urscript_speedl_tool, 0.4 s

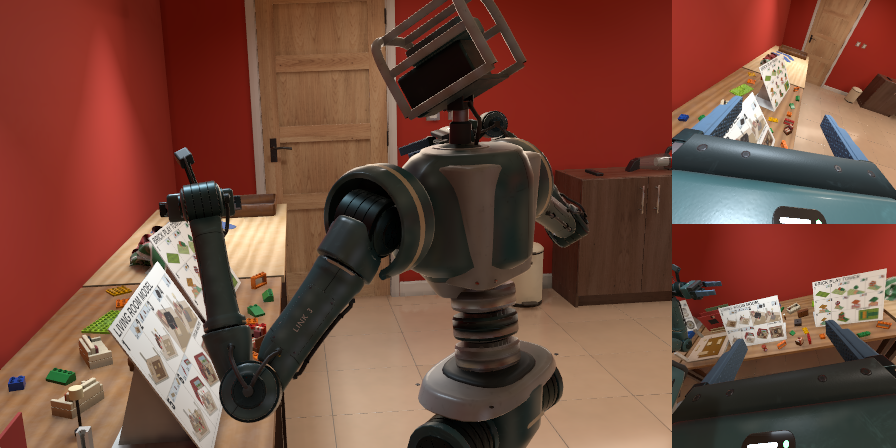R 166 195 1591, -95 28 -9, -9 0 100, 110. L -263 239 1239, -21 22 95, 97 -3 23, 110. Base. Camera 672, -1 22 98, 100 4 0

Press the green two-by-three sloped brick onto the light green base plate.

speedl(in_tool([0.000, 0.000, 0.000, 0.00, 0.00, 0.00]), a=5) # right
rq_move(0) # right
speedl(in_tool([0.000, 0.000, 0.000, 0.00, 0.00, 0.00]), a=5) # left
rq_move(0) # left
set_base([0.280, -0.131, 0.036])
